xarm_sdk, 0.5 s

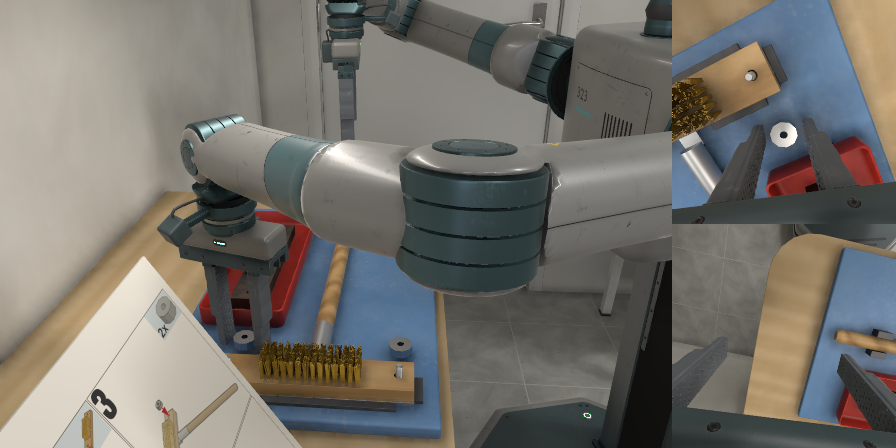R 444 -346 169, 0 0 -100, 20 98 0, 128. L 661 118 33, 0 0 -100, 85 -53 0, 44. Camera 613 765 505, -11 -89 -44, -99 14 -4
right.set_servo_cartesian([443.5, -346.2, 168.5, -179.9, -0.2, 168.6])
right.set_gripper_position(850)
left.set_servo_cartesian([661.4, 118.0, 32.6, -179.7, -0.2, 58.0])
left.set_gripper_position(295)

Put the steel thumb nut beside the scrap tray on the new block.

right.set_servo_cartesian([443.5, -346.2, 168.6, -179.9, -0.2, 168.6])
left.set_servo_cartesian([661.3, 118.3, 37.1, -180.2, -0.2, 58.8])
left.set_gripper_position(109)
